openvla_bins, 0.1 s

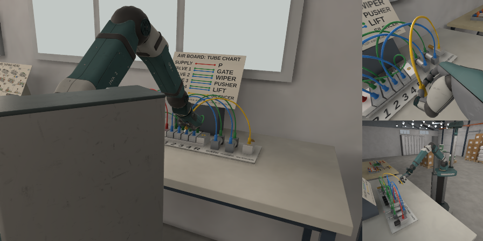R 22 31 1190, -35 45 82, 93 28 24, 1, tips 19 35 106, 18 58 108, 7 45 63. Base. Camera 502, 4 -96 -29

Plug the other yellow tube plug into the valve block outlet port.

138 123 142 137 125 110 0 128 128 128 128 128 128 128 128 128 128 128 128
